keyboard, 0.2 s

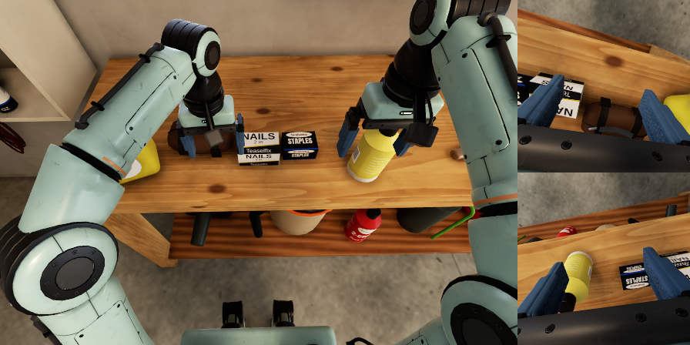R 202 352 276, 0 100 0, -100 0 -2, 94. L -91 427 331, 1 100 -1, -100 1 -9, 94. Camera 1540, 0 85 53, 100 0 0

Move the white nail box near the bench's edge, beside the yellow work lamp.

L> d7 f8 w11 k1 q8 l1
